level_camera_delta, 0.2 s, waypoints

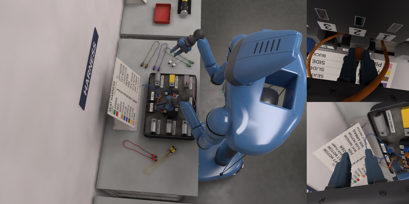R 69 1634 1087, -72 68 -14, 68 65 -33, 28. L -43 1850 780, -72 69 8, -10 1 -100, 13. Base. Camera 1986, -4 91 40, 100 4 0

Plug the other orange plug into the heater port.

R499501501500500500500 L500512500500500498488 B500500500
